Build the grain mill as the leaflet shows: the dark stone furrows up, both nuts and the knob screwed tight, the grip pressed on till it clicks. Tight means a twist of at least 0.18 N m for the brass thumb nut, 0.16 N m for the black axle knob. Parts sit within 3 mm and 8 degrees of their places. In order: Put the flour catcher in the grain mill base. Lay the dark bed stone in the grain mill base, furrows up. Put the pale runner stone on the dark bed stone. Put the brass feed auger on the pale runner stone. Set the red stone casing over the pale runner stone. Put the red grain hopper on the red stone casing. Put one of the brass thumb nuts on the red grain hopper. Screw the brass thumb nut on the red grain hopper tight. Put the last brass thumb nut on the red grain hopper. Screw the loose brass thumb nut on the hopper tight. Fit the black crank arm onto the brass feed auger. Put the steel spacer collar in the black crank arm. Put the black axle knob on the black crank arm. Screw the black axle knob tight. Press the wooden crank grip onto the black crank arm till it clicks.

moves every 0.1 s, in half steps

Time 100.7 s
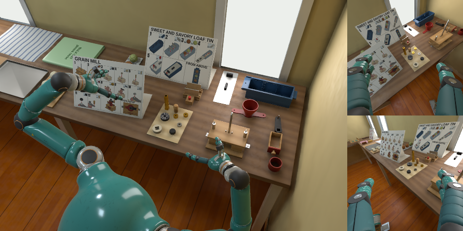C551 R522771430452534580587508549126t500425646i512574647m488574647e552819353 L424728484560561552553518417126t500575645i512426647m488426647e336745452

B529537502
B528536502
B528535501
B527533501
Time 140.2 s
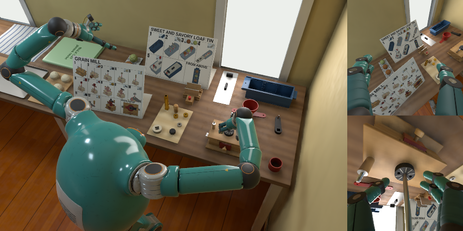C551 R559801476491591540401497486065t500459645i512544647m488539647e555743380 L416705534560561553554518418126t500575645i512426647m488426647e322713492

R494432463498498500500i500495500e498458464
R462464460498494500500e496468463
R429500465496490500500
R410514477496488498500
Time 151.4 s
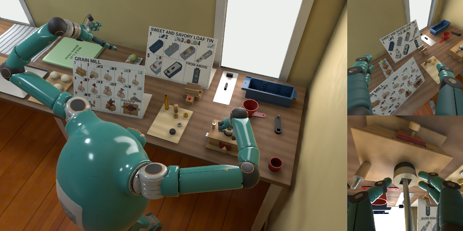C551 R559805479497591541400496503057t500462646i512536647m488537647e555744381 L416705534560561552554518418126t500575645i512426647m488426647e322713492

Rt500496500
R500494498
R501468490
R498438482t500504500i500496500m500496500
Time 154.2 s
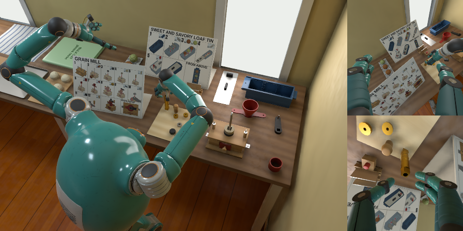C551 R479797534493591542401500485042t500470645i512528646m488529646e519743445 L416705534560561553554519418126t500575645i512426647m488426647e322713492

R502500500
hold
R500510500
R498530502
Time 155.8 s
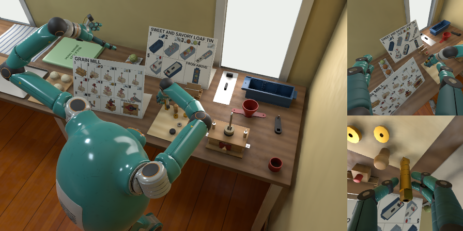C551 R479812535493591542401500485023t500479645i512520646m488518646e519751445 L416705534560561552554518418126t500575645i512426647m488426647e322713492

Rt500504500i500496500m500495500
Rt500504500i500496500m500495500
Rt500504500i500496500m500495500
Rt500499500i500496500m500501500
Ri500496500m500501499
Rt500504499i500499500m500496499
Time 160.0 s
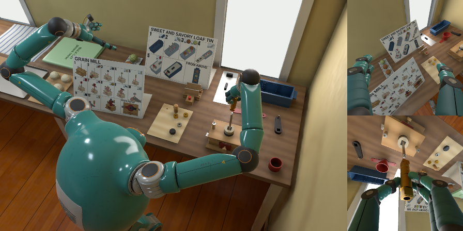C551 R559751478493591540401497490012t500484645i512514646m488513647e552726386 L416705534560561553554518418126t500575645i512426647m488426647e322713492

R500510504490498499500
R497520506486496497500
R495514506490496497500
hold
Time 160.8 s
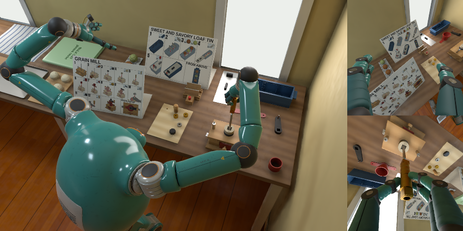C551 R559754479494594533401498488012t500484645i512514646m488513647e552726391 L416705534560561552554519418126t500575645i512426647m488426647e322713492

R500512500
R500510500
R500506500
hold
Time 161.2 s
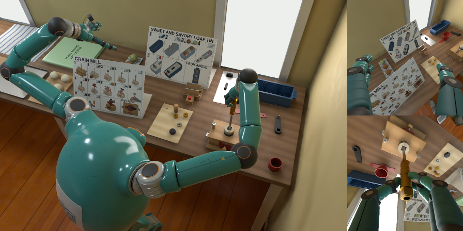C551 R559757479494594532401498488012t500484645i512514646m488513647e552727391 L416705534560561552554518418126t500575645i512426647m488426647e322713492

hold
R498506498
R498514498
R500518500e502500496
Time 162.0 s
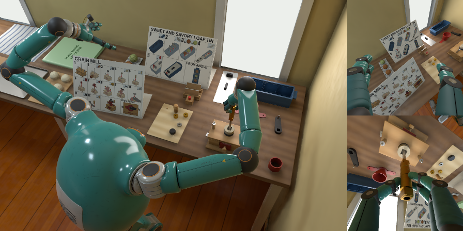C551 R559767479494594532401498488012t500484645i512514646m488513647e553730388 L416705534560561553554519418126t500575645i512426647m488426647e322713492

R498572500
R500570500
R498566500
R498550500
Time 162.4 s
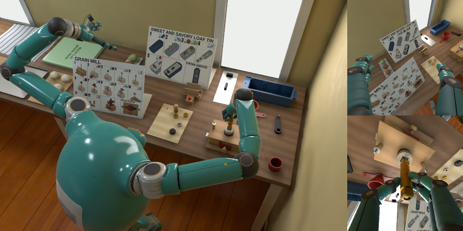C551 R559784479494594532401498488012t500484645i512514646m488513646e554737387 L416705534560561552554518418126t500575645i512426647m488426647e322713492

R498534500
R498522500
R500518500
R500510500
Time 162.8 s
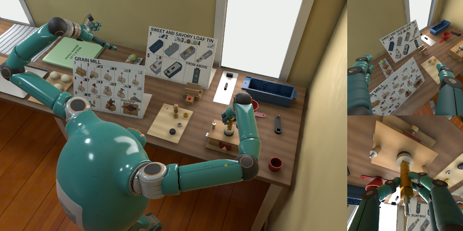C551 R559789479494594532401498488012t500484645i512514646m488513646e555740386 L416705534560561552554518418126t500575645i512426647m488426647e322713492

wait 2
Rt500508496i500493497m500492497
R500498502t500503499i500498499m500497499
Rt500499500i500501500m500501500
Rt500498500i500502500m500502500
Rt500497500i500503500m500503500
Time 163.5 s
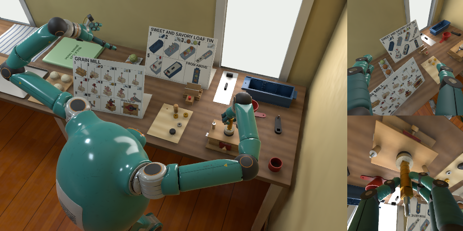C551 R559789479494594532401498488016t500482646i512516646m488514647e555740386 L416705534560561552554518418126t500575645i512426647m488426647e322713492

R500500500t500496500i500504500m500504500
Rt500489500i500513500m500513500
Rt500490500m500513500
hold
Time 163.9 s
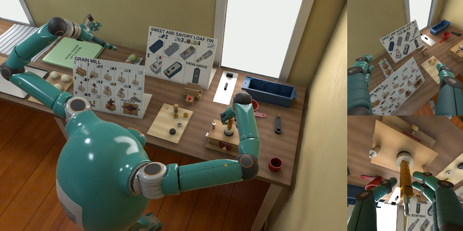C551 R559789479494594532401498488035t500473646i512526647m488524647e555740386 L416705534560561552554518418126t500575645i512426647m488426647e322713492

Ri500503500
R500496498
R501472494
R501442488
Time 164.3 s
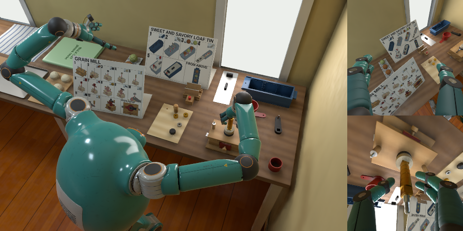C551 R559787478494594532401498488042t500470646i512529646m488529647e555739386 L416705534560561552554518418126t500575645i512426647m488426647e322713492

R504424480
R507426471500502500500t500497500i500503500m500503500
R519464454500510498500t500488500i500512500m500512500
R530514439502518498500t500484500i500516500m500516500
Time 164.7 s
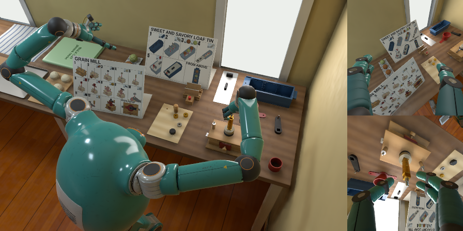C551 R561774472496594533400499491049t500466646i512532647m488532647e554733380 L416705534560561552554518418126t500575645i512426647m488426647e322713492

R541546434504524496500
R547558436506526497500
R552564443506526497500
R558564450506526497500
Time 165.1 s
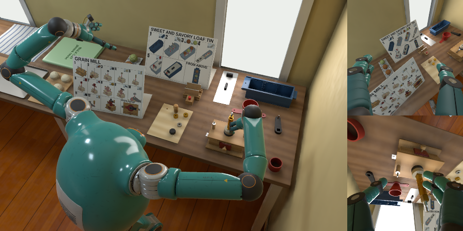C551 R570783460503593536400501507073t500454646i512544647m488545647e554736364 L416705534560561552554518418126t500575645i512426647m488426647e322713492

R565564454506526497500e491506455
R569562459508526497500
R572558461508526497500
R576558462508526497500
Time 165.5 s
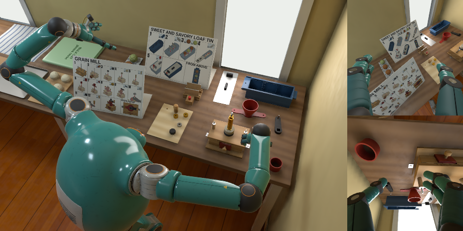C551 R586799449514591540404502529074t500454646i512545646m488545647e552738356 L416705534560561552554518418126t500575645i512426647m488426647e322713492

R578552464510524497500
R580550466510524497500
R580548466510524497500
R578544466508522497500
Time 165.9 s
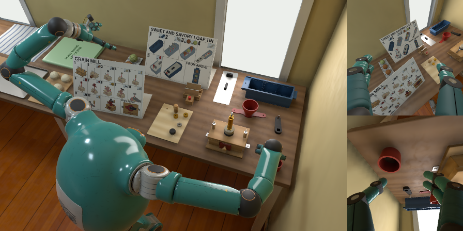C551 R604810441523587543411501546074t500454646i512545646m488545647e552743354 L416705534560561552554518418126t500575645i512426647m488426647e322713492

R553528477506514499500
hold
hold
R498498500
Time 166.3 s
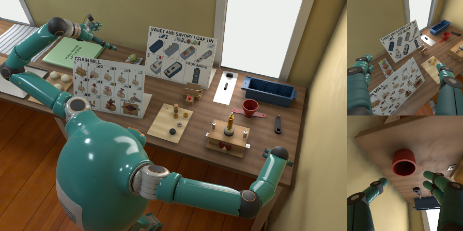C551 R611813438526586544414500551074t500454646i512545646m488545647e552746355 L416705534560561553554518418126t500575645i512426647m488426647e322713492

R500502500
R500522498
R502544498
R502548498
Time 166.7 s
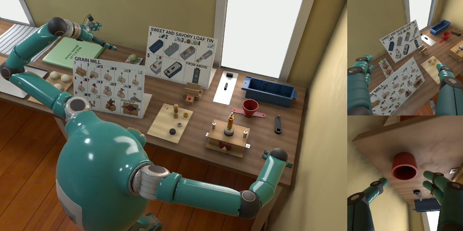C551 R611816438526586544414500551074t500454646i512545646m488545647e552748355 L416705534560561553554518418126t500575645i512426647m488426647e322713492

R500540500t500503500i500496500m500497500
R500526500t500505500i500495500m500495500
R500514498i500495500
R500504500t500505500i500495500m500495500
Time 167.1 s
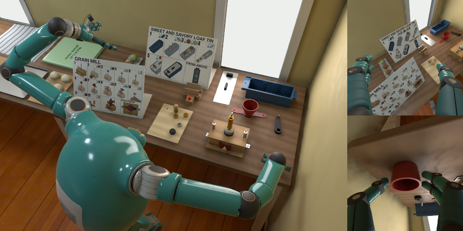C551 R611824438526586544414500551066t500458646i512541646m488541647e552751356 L416705534560561552554518418126t500575645i512426647m488426647e322713492

Rt500505500i500495500m500495500
Rt500505500i500495500m500495500
Rt500505500i500495500m500495500
Rt500505500i500495500m500495500
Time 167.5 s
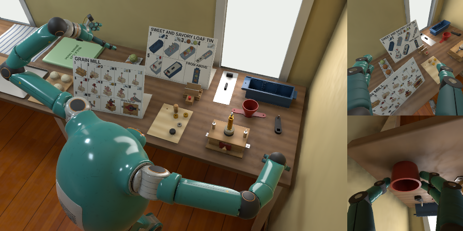C551 R611824438526586544414500551056t500463646i512536647m488536647e552751356 L416705534560561552554518418126t500575645i512426647m488426647e322713492

Rt500500499i500501500m500495500
Rt500505499i500497499m500497499
Rt500510498i500493499m500494499
Rt500515497i500489498m500491498
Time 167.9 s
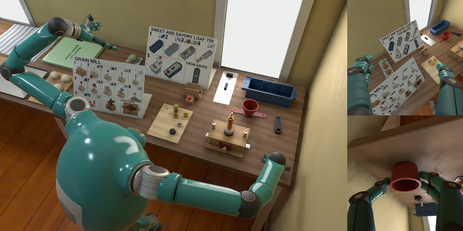C551 R611824438526586544414500551054t500464645i512535646m488535647e552751356 L416705534560561552554518418126t500575645i512426647m488426647e322713492

R500498500m500490498
R500488500t500514497i500489498m500489498
R500474500
R500456500
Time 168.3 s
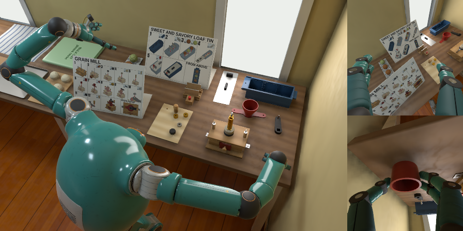C551 R611820438526586544414500551053t500465645i512535646m488534646e552749356 L416705534560561552554518418126t500575645i512426647m488426647e322713492

R500448500
R500460500
hold
hold
hold
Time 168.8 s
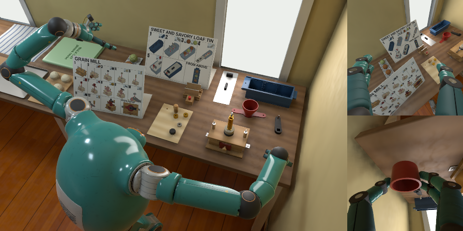C551 R611814438526586544414500551053t500465645i512535646m488534646e552746355 L416705534560561552554518418126t500575645i512426647m488426647e322713492

R487460513498490500500
R471420527496480502500
R464402534498476502500
R462408536498476502500e501466512
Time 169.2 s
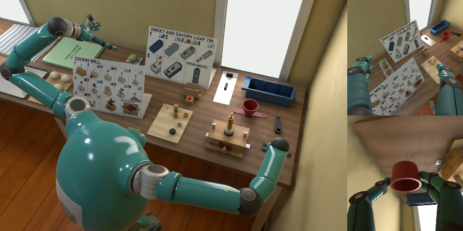C551 R607803442522587545410500543053t500465645i512535646m488534646e552742355 L416705534560561553554519418126t500575645i512426647m488426647e322713492

R462408536498476502500
R460410536498476502500
R454416537498476502500
R450416539500476502500
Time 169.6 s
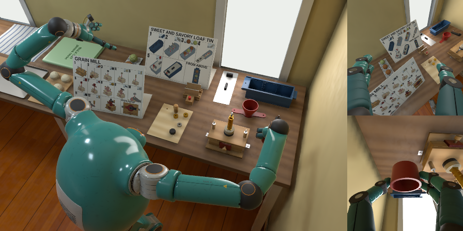C551 R596781451512588547403500524053t500465645i512535646m488534646e552735359 L416705534560561552554518418126t500575645i512426647m488426647e322713492

R442424540500476502500
R435432544500476500500
R429442547500478500500
R425448548500478502500
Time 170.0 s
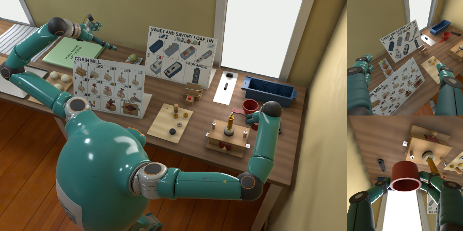C551 R582766460503588548400500507053t500465645i512535646m488534646e553732365 L416705534560561553554519418126t500575645i512426647m488426647e322713492

R422458552502478502500
R420472556502478500500
R419490560502478500500
R428506559502480502500e502500542
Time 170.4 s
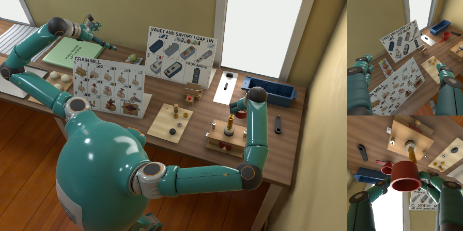C551 R567760471495587549400499492053t500465645i512535646m488534646e554731374 L416705534560561553554519418126t500575645i512426647m488426647e322713492

R456508538502488502500
R485502512
hold
hold
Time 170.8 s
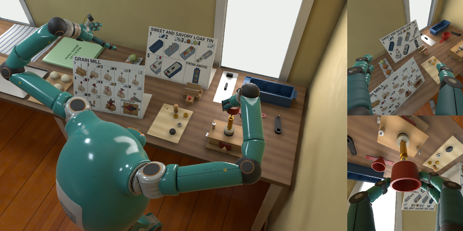C551 R559761477491587549401498485053t500465645i512535646m488534646e554730378 L416705534560561552554519418126t500575645i512426647m488426647e322713492

R502528502
R503558506
R502576504
R500578502
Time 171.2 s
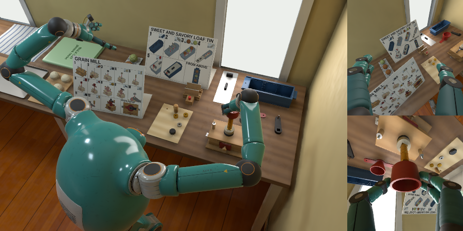C551 R559769478491587549401498485053t500465645i512535646m488534646e554735377 L416705534560561552554518418126t500575645i512426647m488426647e322713492

R498582500
R500582500
R500584500
R498578498
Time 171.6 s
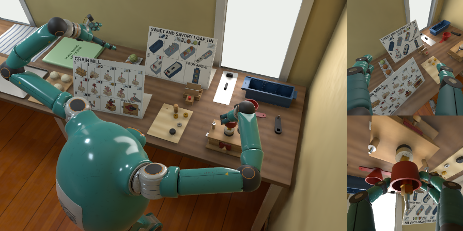C551 R559789479491587549401498485053t500465645i512535646m488534646e555742376 L416705534560561552554518418126t500575645i512426647m488426647e322713492

R498548498
hold
hold
R500500500
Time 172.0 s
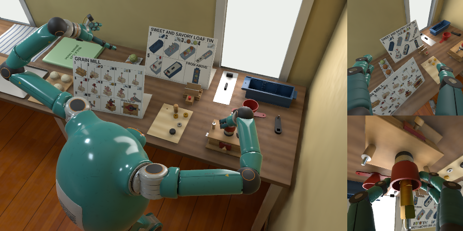C551 R559795478491587549401499485053t500465645i512535646m488534646e555745376 L416705534560561553554518418126t500575645i512426647m488426647e322713492

hold
R502508500
R500516500
R500524500
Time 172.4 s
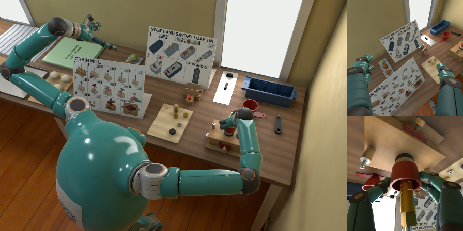C551 R559797478491587549401498485053t500465645i512535646m488534646e555746376 L416705534560561553554518418126t500575645i512426647m488426647e322713492

R500524500
R500524500
R500526500
R500526500
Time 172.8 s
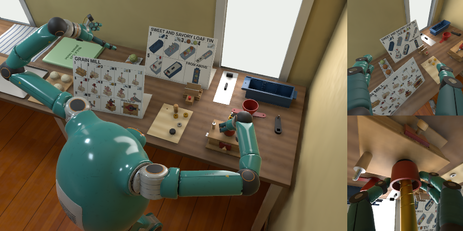C551 R559804478491587549401498485053t500465645i512535646m488534646e555748376 L416705534560561552554518418126t500575645i512426647m488426647e322713492

R500522500
R500514500
hold
hold
R500498500t500510499i500492499m500492499
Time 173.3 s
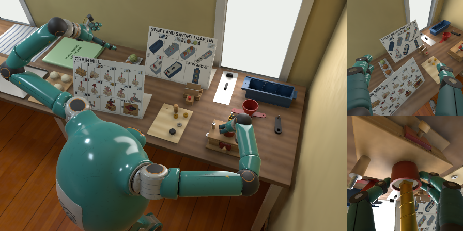C551 R559806479491587549401499485053t500465645i512535646m488534646e555750376 L416705534560561552554518418126t500575645i512426647m488426647e322713492

Rt500503500i500497500m500497500
Rt500499500i500501500m500501500
R500498500t500498500i500502500m500502500
Rt500497500i500503500m500503500
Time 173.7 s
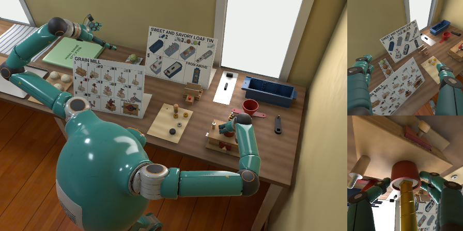C551 R559806479491587549401498485057t500463645i512536646m488536647e555750376 L416705534560561552554518418126t500575645i512426647m488426647e322713492

Rt500496500i500504500m500504500
Rt500492500i500508500m500509500
Rt500493500
Ri500505500
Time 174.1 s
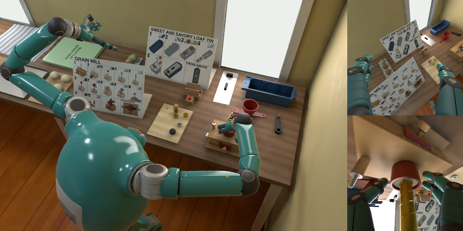C551 R559806479491587549401498485072t500455645i512544646m488544647e555750376 L416705534560561552554518418126t500575645i512426647m488426647e322713492

hold
Re500480500
Re502460504
R500498500e499452506
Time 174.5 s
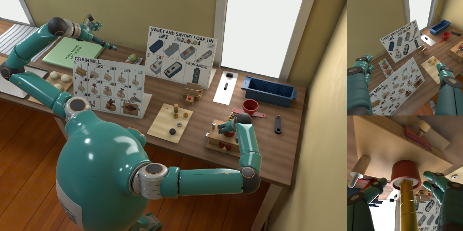C551 R559806479491587549401498485074t500454645i512545646m488545647e555745377 L416705534560561552554518418126t500575645i512426647m488426647e322713492

Re499456508
Re497454508
Re497458512
Re495456514
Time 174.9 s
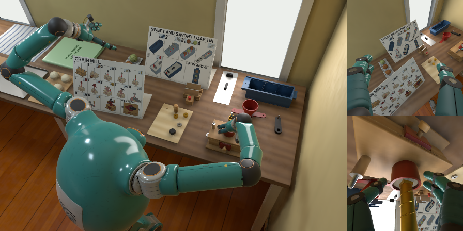C551 R559806479491587549401499485074t500454645i512545646m488545647e555736379 L416705534560561553554519418126t500575645i512426647m488426647e322713492

R500500498e493456511
Re492458515
R500500500e492462519
Re490462519
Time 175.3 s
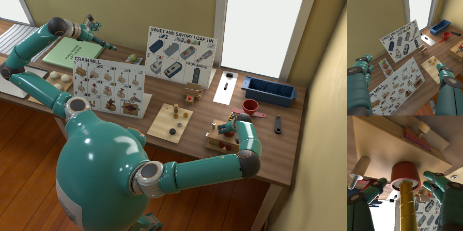C551 R559806479491587549401498485074t500454645i512545646m488545647e553727382 L416705534560561553554518418126t500575645i512426647m488426647e322713492

Re490462519
Re488462519
R500502498e488466521
Re488470517
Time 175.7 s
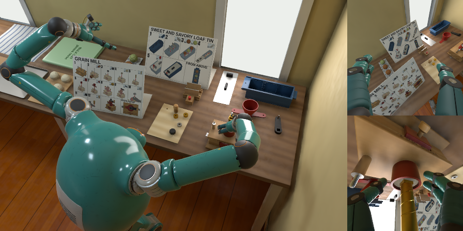C551 R559805479491587549401498485074t500454645i512545646m488545647e551719386 L416705534560561553554519418126t500575645i512426647m488426647e322713492

hold
hold
hold
hold
hold
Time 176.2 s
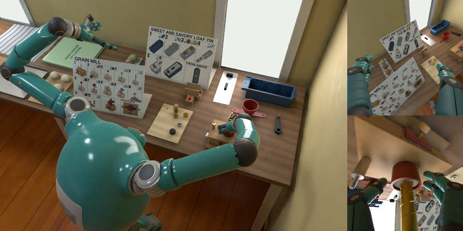C551 R559806478491587549401498485074t500454645i512545646m488545647e550717387 L416705534560561552554518418126t500575645i512426647m488426647e322713492

R503470492
R506442481t500496500i500504500m500504500
R510426465498506500500t500488500i500512500m500512500
R517430450496512500500t500488500i500512500m500512500
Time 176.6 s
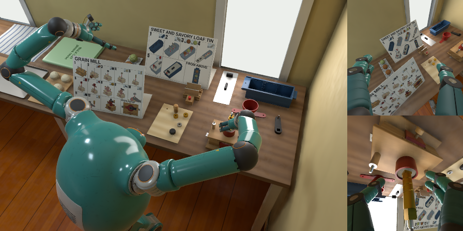C551 R561794473493587549401499488089t500447646i512552647m488552647e549712381 L416705534560561552554518418126t500575645i512426647m488426647e322713492

R536440443496520500500e490478437
R554456445494526501500e496496443
R570476463494530501500e503506472
R584494487496534500500t500499500e503506508
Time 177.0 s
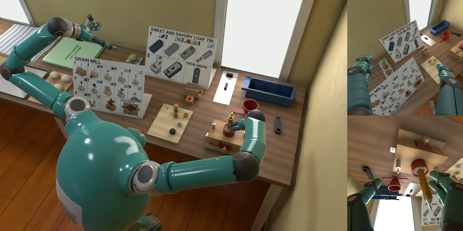C551 R572785463500588547400498505099t500442645i512557647m488558647e547710370 L416705534560561553554519418126t500575645i512426647m488426647e322713492

R582508521496536500500e505506547
R575506552496538498500
R561510573496540498500
R546522583498542498500
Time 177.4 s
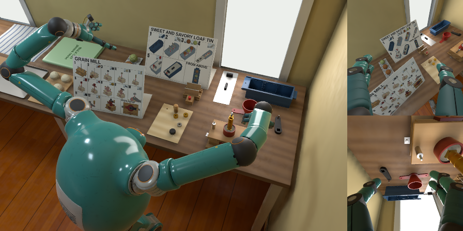C551 R589788474515590541407498536100t500441645i512557647m488558647e548711385 L416705534560561553554518418126t500575645i512426647m488426647e321713492

R533532588500542496500
R522540581501540494500e488530599
R511528553500526496500
R502512518502510498500
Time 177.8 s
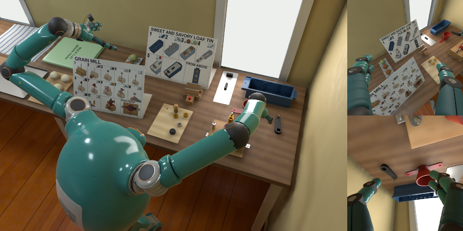C551 R594794488525589537418500557100t500441645i512557647m488558647e546717404 L416705535560561552554518418126t500575645i512426647m488426647e322713492

R500498502502502498500
hold
B500499501
R500502502 B502495508
